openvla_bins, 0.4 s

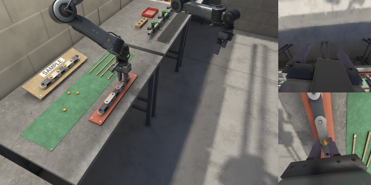R -99 -80 1227, -2 71 71, -90 -31 29, 28. L 509 -275 1254, -2 71 71, -65 53 -54, 94. Base. Camera 1726, 2 -71 -71

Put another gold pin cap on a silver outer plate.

123 120 118 128 128 128 76 128 128 128 128 128 128 255 128 128 128
